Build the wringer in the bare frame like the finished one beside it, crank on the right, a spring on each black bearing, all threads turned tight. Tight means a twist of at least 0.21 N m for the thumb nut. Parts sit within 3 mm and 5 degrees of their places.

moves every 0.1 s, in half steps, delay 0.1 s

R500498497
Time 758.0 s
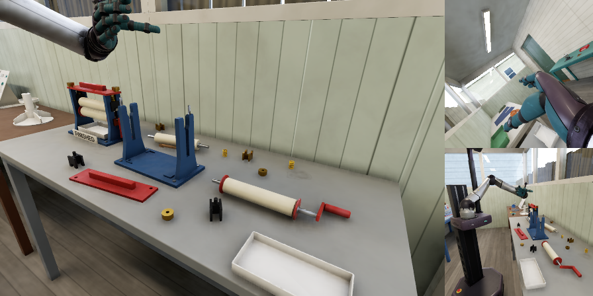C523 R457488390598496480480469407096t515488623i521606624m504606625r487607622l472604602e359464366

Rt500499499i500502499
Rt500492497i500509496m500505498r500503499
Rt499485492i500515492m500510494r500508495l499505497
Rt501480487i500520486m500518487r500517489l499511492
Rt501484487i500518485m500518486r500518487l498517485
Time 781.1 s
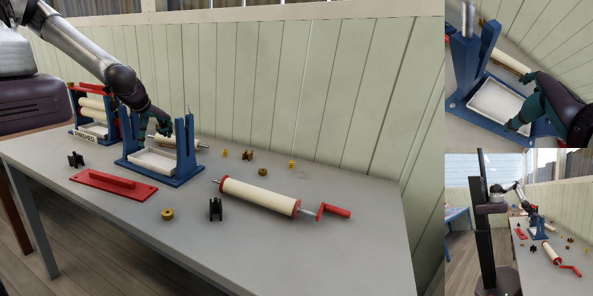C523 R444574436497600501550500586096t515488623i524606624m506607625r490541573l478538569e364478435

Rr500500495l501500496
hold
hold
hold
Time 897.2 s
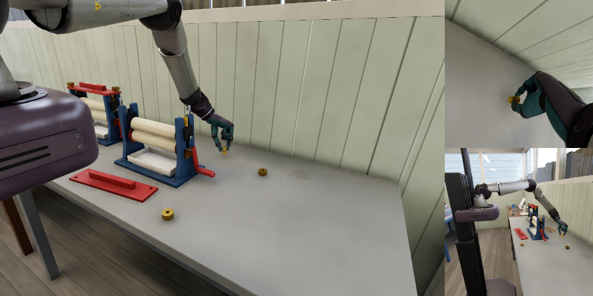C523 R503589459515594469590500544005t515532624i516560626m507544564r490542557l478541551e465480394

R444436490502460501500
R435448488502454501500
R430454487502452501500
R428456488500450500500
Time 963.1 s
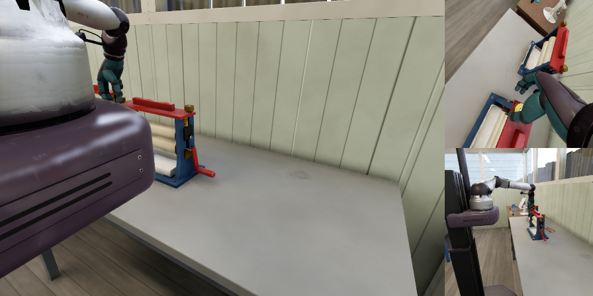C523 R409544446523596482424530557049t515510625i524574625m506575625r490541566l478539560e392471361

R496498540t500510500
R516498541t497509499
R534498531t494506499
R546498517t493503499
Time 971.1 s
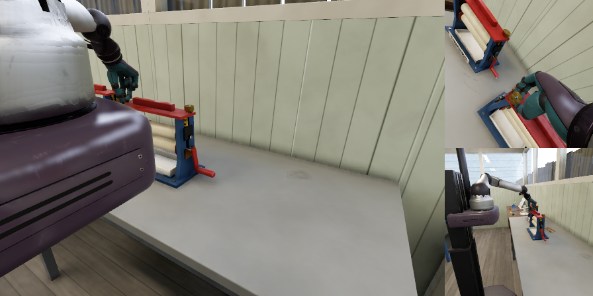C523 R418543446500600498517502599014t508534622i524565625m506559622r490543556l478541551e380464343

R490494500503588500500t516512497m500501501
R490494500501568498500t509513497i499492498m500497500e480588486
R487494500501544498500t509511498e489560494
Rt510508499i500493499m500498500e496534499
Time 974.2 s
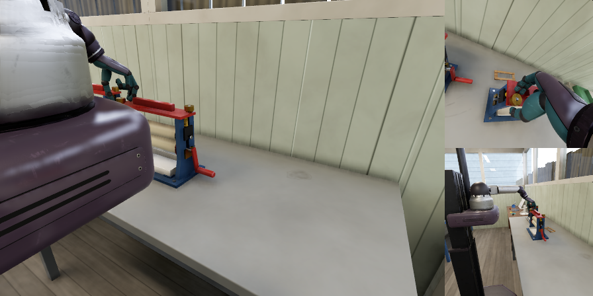C523 R416540446500600500581500559039t515520625i524573626m506573626r490540565l479539559e375487341

R552416512505498504500t500506500e513452519
R587420506509494508500t500506499i499495499m500497499e515442517
R615434495517490511500t500502500i500499500m500498500e516432513
R629456474523486516500e516420503
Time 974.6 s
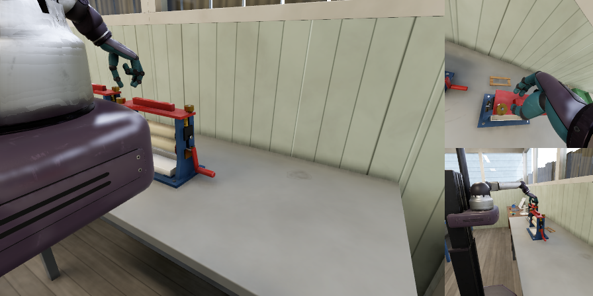C523 R425528447497600503580500561024t515528624i524565626m506567625r490540566l479539560e376480343

R638472457529484518500i500501500e523398498
R639488440532482521500e539380503
R641496431534480522500e557372515
R640504423535482521500e572388532
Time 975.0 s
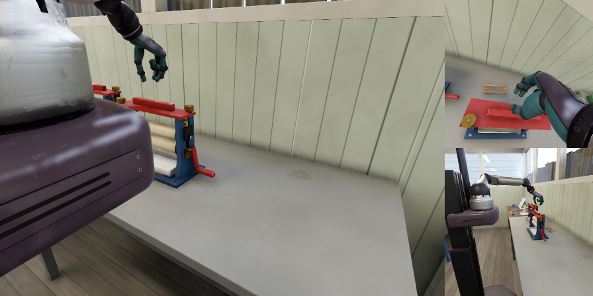C523 R446524442485597517573499568024t515527625i524566626m506566626r490540566l479539560e380465343

R638508421535482521500e576428556
R635514422536480522500e580474585
R633516425539478521500e594510612
R628520428542478521500e620528631
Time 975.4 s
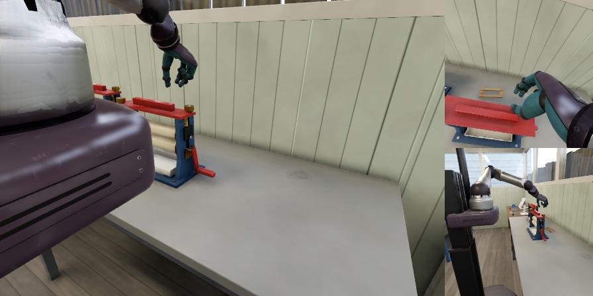C523 R467526430470590532566496575024t515527625i524566626m506566626r490540566l479539560e392451351

R619530432542478521500e647542637
R603546437541478523500e668558633
R585566443541478523500
R553592453540478524500e687572597
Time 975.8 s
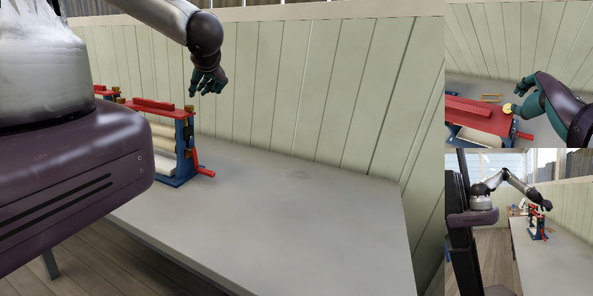C523 R484532420455577546558487580024t515527625i524566626m506566626r490540566l479539560e413457372

R523616465538480523500e692564571
R499624479532484521500e676552547
R485618490526488516500e649548528
R480594499517492511500e612534514
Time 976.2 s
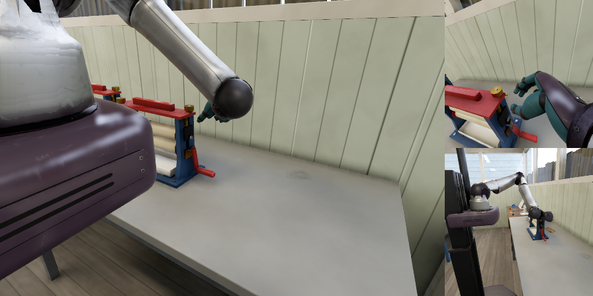C523 R488549416441561553551477583024t515527625i524566626m506566626r490540566l479539560e442467385

R479570504e579518505
R486544504e551502500
R490528502e535496498
R494516501e528492497
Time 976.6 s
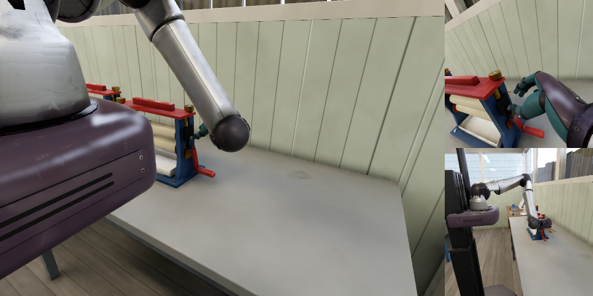C523 R485560417437555555550474583024t515527625i524566626m506566626r490540566l479539560e458472387

R497508500e524490496
Re518490497
hold
R500500497
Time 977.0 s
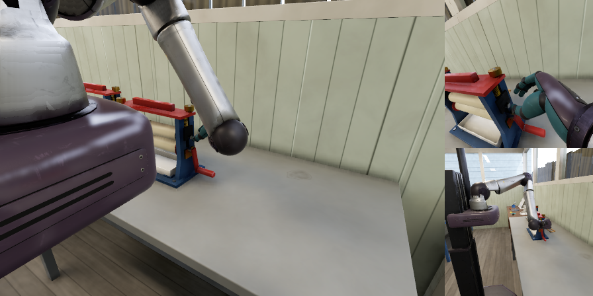C523 R484562417437555555550474583024t515527625i524566626m506566626r490540566l479539560e462470386

hold
hold
R497498500e504494498
R493498502e508488496
R490496502e516484493
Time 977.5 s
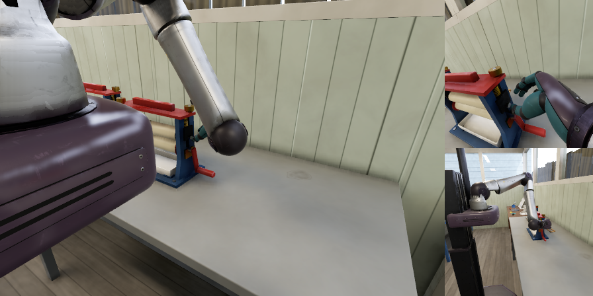C523 R484562417437555555550474583024t515527625i524566626m506566626r490540566l479539560e462470386

R490498502e515482494
R492498501e512488494
hold
hold
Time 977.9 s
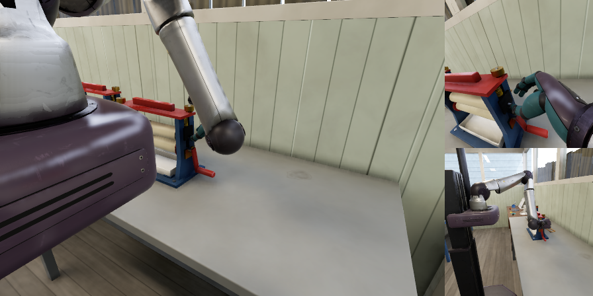C523 R482562418437555555550474583024t514527625i524566626m506566626r490540566l479539560e465467385

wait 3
Rt501500500
hold
R503496497
R513490490
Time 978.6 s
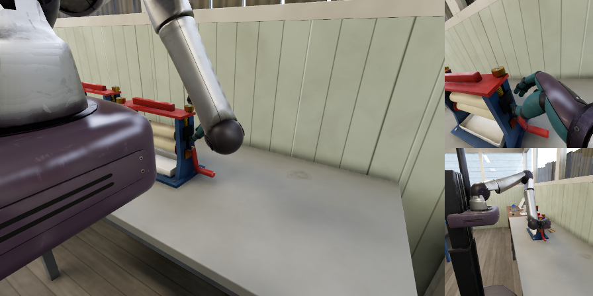C523 R482562418437555555550474583024t515527625i524566626m506566626r490540566l479539560e465467385

R525478479t501493499i500507500m500506500
R529450464t501480499i500519500m500518500e538450479
R519424448t500482500m500518500e532424470
R501406426
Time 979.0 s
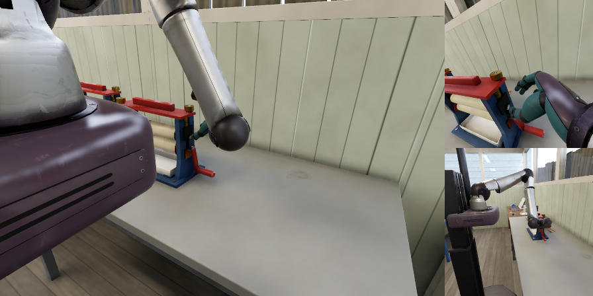C523 R485558415438556555550475583049t516515624i524579626m506578626r490540566l479539560e467465384

R483404407
R472410401t500499500e517412454
R470420406e517420454
R476436424
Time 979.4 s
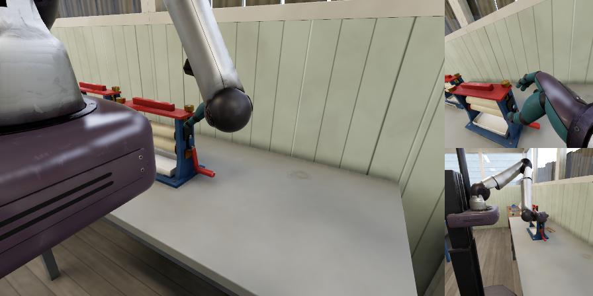C523 R483543401438556555550474583063t515508624i524585626m506586626r490540566l479539560e469450378

R483454442
R489470463
R493480477
R497488485
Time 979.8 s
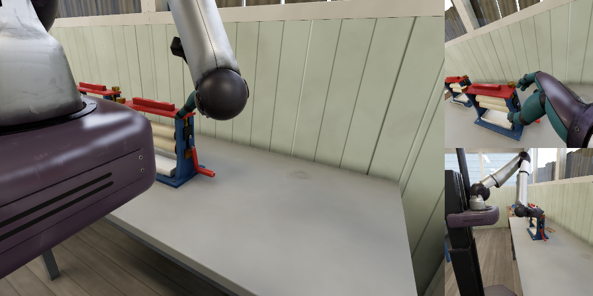C523 R480536393438556555550474583063t515508624i524585626m506586626r490540566l479539560e471442373

R499492489
hold
hold
hold
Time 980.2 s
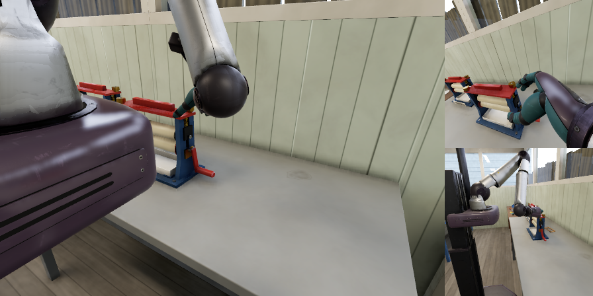C523 R480534391437556555550474583063t515508624i524585626m506586626r490540566l479539560e471440372

hold
hold
hold
hold
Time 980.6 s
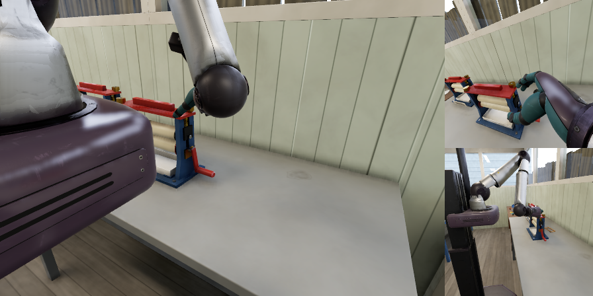C523 R480534391437555555550475583063t515508624i524585626m506586626r490540566l479539560e471440372

hold
hold
hold
hold
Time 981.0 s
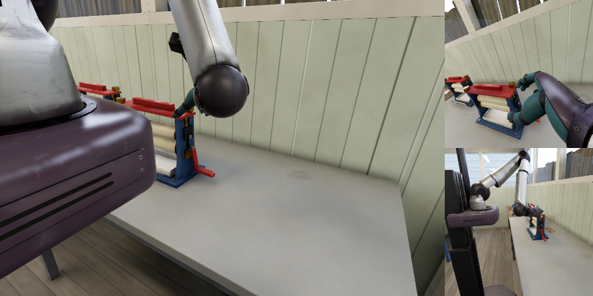C523 R480534391437555555550475583063t515508624i524585626m506586626r490540566l479539560e471440372

done
